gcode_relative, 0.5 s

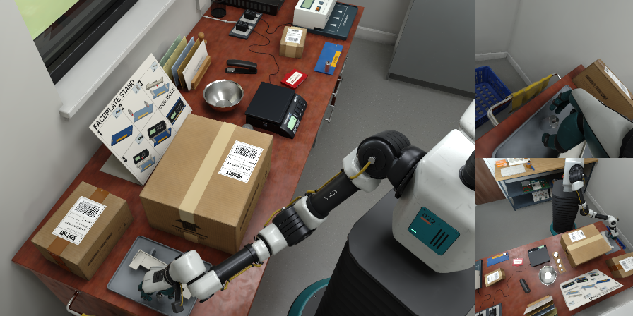R 547 -452 43, 0 0 -100, 72 -70 0, 47, tips 15 16 125, 24 77 125, 6 78 125, -10 40 66, -22 39 59. Base. Camera 659 40 1284, -40 -46 -79, -75 66 -1

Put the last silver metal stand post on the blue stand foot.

G91 G1 X0.0 Y0.3 Z-0.9 A0.0 B0.0 C0.0 S34.8
M100 (thumb) -0.1 7.3 0.0
M100 (index) 0.0 -5.0 0.0
M100 (middle) 0.0 -5.0 0.0
